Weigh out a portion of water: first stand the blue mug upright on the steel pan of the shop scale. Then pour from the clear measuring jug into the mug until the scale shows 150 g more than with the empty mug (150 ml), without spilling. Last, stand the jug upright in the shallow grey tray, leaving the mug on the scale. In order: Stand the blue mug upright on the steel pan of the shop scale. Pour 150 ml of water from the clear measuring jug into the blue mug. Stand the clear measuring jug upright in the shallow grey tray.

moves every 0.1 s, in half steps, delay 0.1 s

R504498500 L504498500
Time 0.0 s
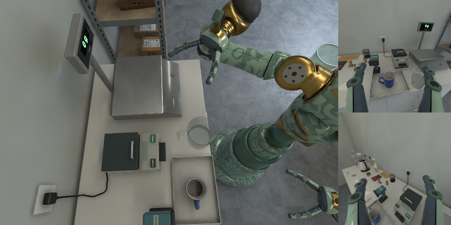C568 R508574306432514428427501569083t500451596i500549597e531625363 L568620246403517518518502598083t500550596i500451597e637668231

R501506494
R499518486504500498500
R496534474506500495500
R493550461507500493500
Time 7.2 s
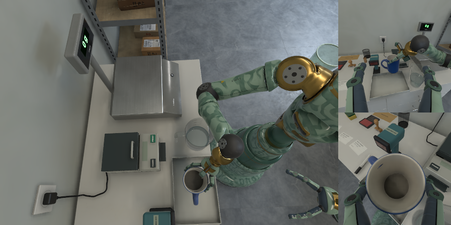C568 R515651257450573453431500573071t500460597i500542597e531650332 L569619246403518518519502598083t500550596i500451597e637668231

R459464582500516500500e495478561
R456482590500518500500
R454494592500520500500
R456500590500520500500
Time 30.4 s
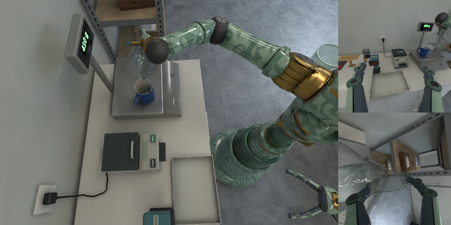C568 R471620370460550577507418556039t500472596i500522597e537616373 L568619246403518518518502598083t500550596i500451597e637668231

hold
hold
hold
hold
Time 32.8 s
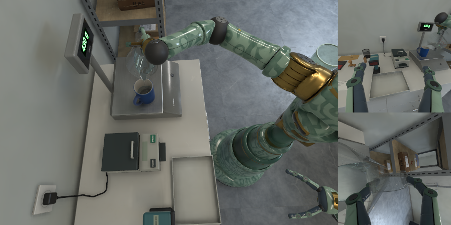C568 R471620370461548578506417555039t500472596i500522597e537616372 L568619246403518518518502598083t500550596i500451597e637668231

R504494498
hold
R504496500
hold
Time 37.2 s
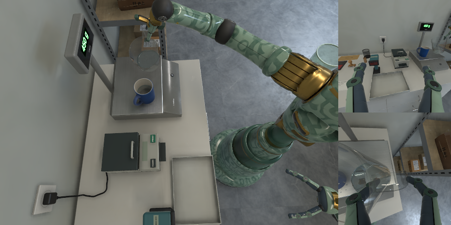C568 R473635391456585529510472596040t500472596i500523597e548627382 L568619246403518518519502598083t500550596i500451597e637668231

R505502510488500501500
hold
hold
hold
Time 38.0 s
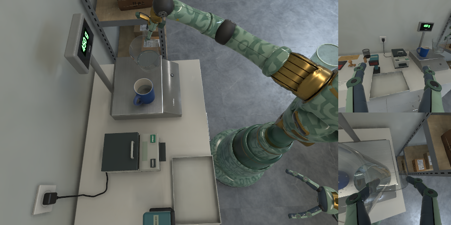C568 R473636393456587524510479597040t500472596i500523597e548628382 L568619246403518518518502598083t500550596i500451597e637668231

R513498511494500501500
R524502522490500501500
R535506533486500501500
R546510540480500502500
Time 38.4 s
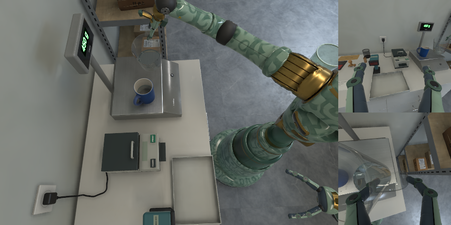C568 R476637396456587520510483598040t500472596i500523597e550629383 L568619246403518518518502598083t500550596i500451597e637668231

R559514535474500502500
R566514516472498502500
R556506469478494502500
R541500422484492501500e529528506
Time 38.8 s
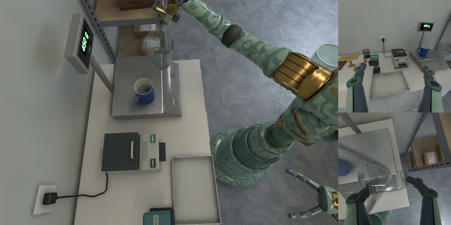C568 R488641401454589504509501600040t500472596i500523597e557637386 L568619247403518518519502598083t500550596i500451597e637668231

R531496399488492501500t500532489i500459470e527512510
R527494395488492499500e519504508
R525496395488490499500
R525496395490490499500e502500500
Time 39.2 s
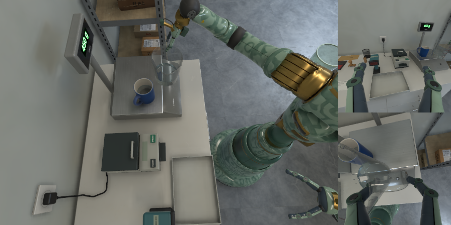C568 R494641379454589494503508600040t500472596i500523596e563641387 L568620246403518518518502598083t500550596i500451597e637668230

R527496395492492501500e500488504
R527496397492492501500e490492499
R525496397492492499500e479492494
R525496395492492501500e471488488
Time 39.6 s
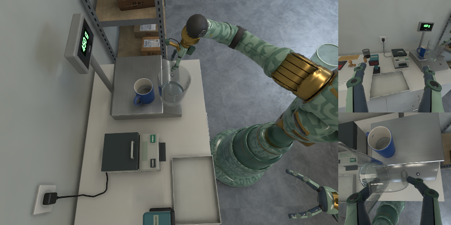C568 R498641356455588487496513599040t500472596i500523596e563640387 L568620246403518518518502598083t500550596i500451597e637668231

R525498397494492501500
R525498397496492500500
R525498397496492500500
R527500397496490500500
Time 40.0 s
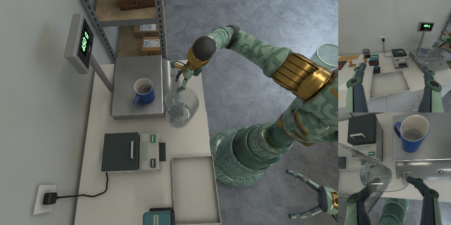C568 R503641332456588482490515598040t500472596i500523596e555636385 L568620246403518518518502598083t500550596i500451597e637668230

R527500397496490500500
R525500397498492500500
R523504400498492500500
R522510402496492500500
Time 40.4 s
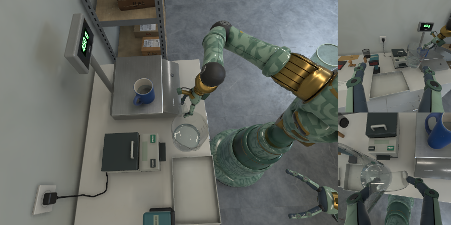C568 R508643309457588479483515597040t500472596i500523596e543625378 L568620246403518518518502598083t500550596i500451597e637668230

R520518406496492498500
R518526410498490498500
R517534414498490500500
R513540421496492500500e471444416
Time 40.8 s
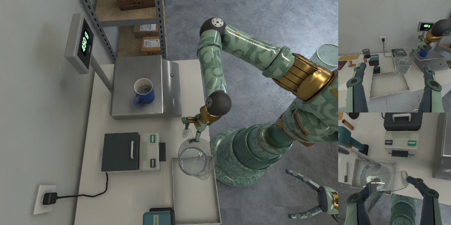C568 R511648289459588476477515596040t500472596i500523596e532610364 L568620246403518518518502598083t500550596i500451597e637668230

R510546427496492500500e476452414
R508548431498490500500e482462407
R508550435498490500500e489468401
R509550439498492500500e494478406
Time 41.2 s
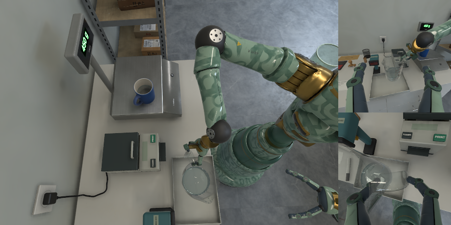C568 R513660272461588473470515594040t500472596i500523596e526599345 L568620246403518518518502598083t500550596i500451597e637668231

R506550455498494500500e497494422
R506550475496496500500
R505538492
R504524498
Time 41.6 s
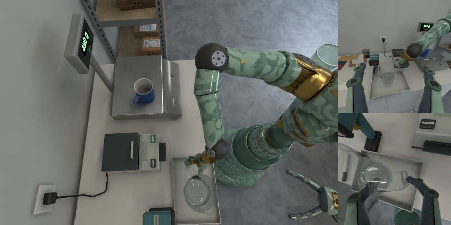C568 R514672264461588471467516593040t500472596i500523596e525597328 L569620246403518518518502598083t500550596i500451597e637668231

R502510502
R502500502
hold
R502496500498500498500
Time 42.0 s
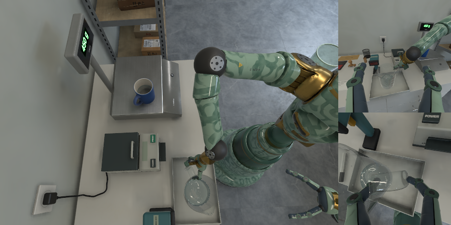C568 R514675264461588471467516593040t500472596i500523596e525599327 L569619246403518518518502598083t500550596i500451597e637668230

hold
hold
R504496502
hold
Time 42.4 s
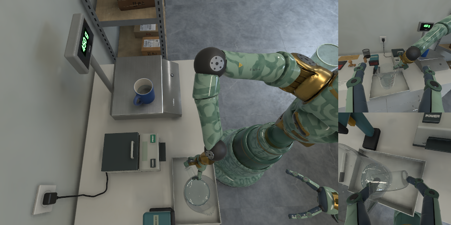C568 R513675263462588471467516593040t500472596i500523596e525599327 L568620246403518518518502598083t500550596i500451597e637668231

hold
hold
hold
hold
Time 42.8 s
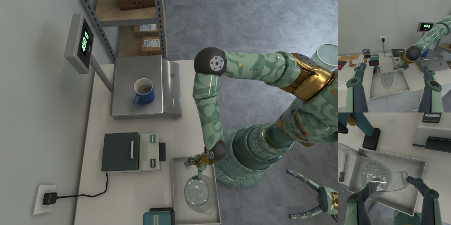C568 R514675263462588471467516593040t500472596i500523596e525599327 L568620246403518518519502598083t500550596i500451597e637668231

hold
hold
hold
hold
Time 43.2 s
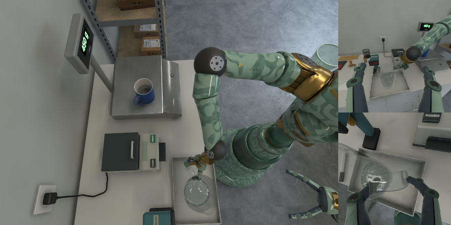C568 R514675263462588471467516593040t500472596i500523596e525599327 L568620246403518518519502598083t500550596i500451597e637668231

hold
hold
hold
hold
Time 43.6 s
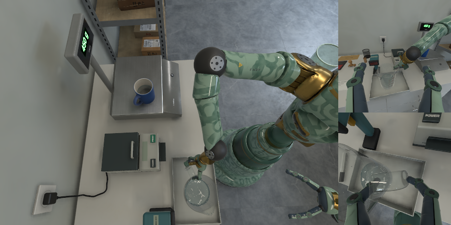C568 R514675263462588471467516593040t500472596i500523596e525599327 L568620246403518518518502598083t500550596i500451597e637668231

hold
hold
hold
hold
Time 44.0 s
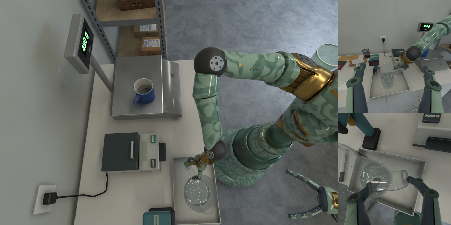C568 R514675263462588471467516593040t500472596i500523596e525599327 L568620246403518518518502598083t500550596i500451597e637668231

hold
hold
hold
hold
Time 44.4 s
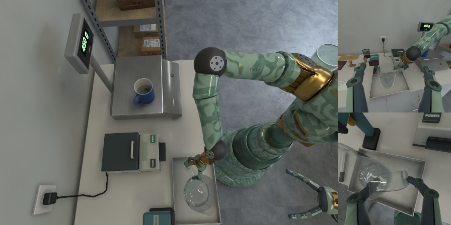C568 R514675263462588471467516593040t500472596i500523596e525599327 L568620246403518518519502598083t500550596i500451597e637668231

hold
hold
hold
R502504502498502498500
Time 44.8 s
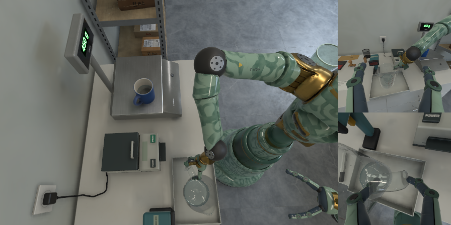C568 R514675263462588471467516593040t500472596i500523596e525599327 L568620246403518518519502598083t500550596i500451597e637668231

R502514502500502496500
R504518500499502494500
R504516500497502494500
R502508502498502496500
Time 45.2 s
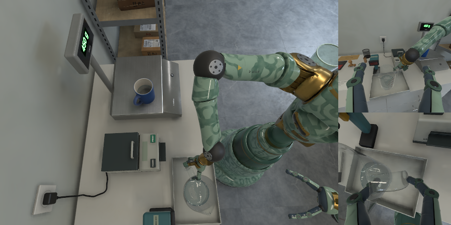C568 R514678263464589472469517593040t500472596i500523596e524601326 L568620246403518518518502598083t500550596i500451597e637668231

hold
hold
hold
hold
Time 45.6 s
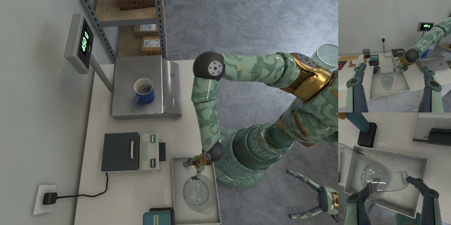C568 R514679264465589472469517594040t500472596i500523596e524602325 L569619246403518518518502598083t500550596i500451597e637668231

hold
hold
R502498502
hold
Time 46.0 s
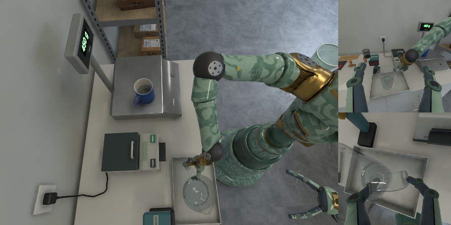C568 R514679264465589472469517594040t500472596i500523596e524602325 L569620246403518518518502598083t500550596i500451597e637668231

hold
hold
hold
hold
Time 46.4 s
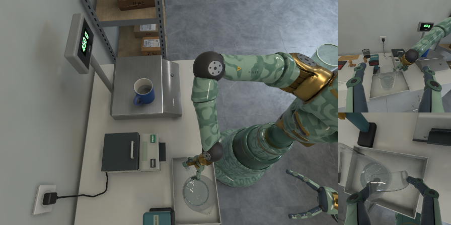C568 R513679264465589472469517594040t500472596i500523596e524602326 L569620246403518518518502598083t500550596i500451597e637668231

hold
R502500500500500502500t500524494i500467484
Rt500507499i500489498
R502498502500500500500t500499500i500501500
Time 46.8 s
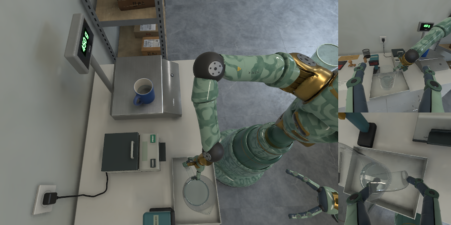C568 R513679263464589473469516594040t500472596i500523596e524602325 L569619246403518518518502598083t500550596i500451597e637668231

Rt500496500i500503500
Rt500495500i500506500
R502500502t500484500i500519500
Rt500484499i500516500
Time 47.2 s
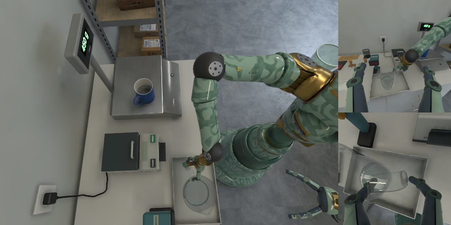C568 R513679264464589473469516594051t500466596i500528596e524602325 L569620246403518518518502598083t500550596i500451597e637668231

R502498500t500492499i500511500
Rt500501500
hold
hold
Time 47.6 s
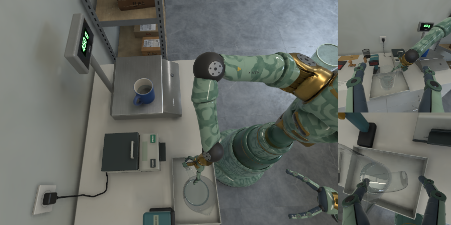C568 R513679264465589473469517594075t500456596i500542597e524602325 L569620246403518518519502598083t500550596i500451597e637668231

hold
hold
hold
hold
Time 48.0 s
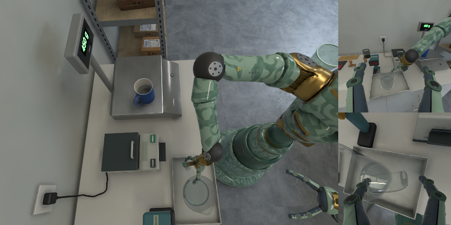C568 R513679264465589473469517594074t500457596i500543597e524602325 L569620246403518518519502598083t500550596i500451597e637668231

hold
R504494502
R510482505
R517468509
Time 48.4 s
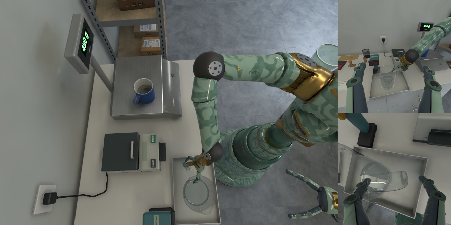C568 R514679264464589472469517594074t500457596i500543597e524602325 L568620246403518518518502598083t500550596i500451597e637668231

R525452512
R532440517
R540438525
R549444532
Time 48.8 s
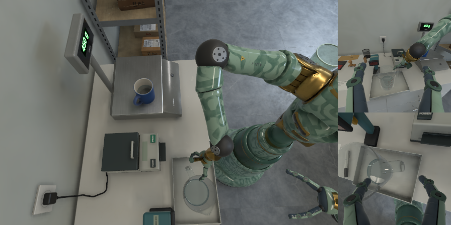C568 R519668267464589472469517594074t500457596i500543597e526596330 L569619246403518518519502598083t500550596i500451597e637668231

R556454539
R558464541
R545474534
R530482523
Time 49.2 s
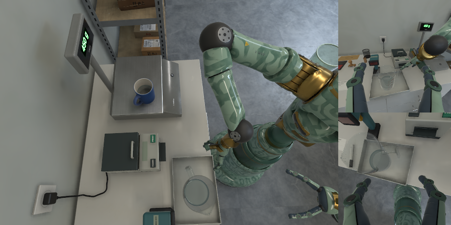C568 R531659275464589472469517594074t500457596i500542597e528591339 L569619246403518518519502598083t500550596i500451597e637668231

R515492511
hold
hold
R504498500
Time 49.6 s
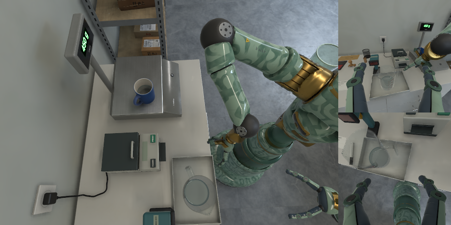C568 R533657277464589472469517594074t500457596i500542597e529591342 L568620246403518518519502598083t500550596i500451597e637668231

hold
hold
hold
hold
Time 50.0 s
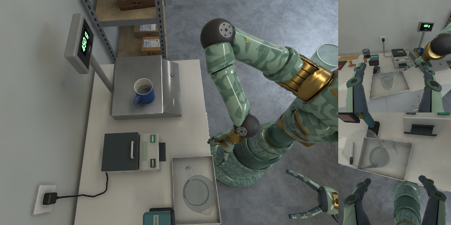C568 R533657277464589473469517594074t500457596i500542597e529590341 L569619246403518518518502598083t500550596i500451597e637668231

hold
hold
hold
hold
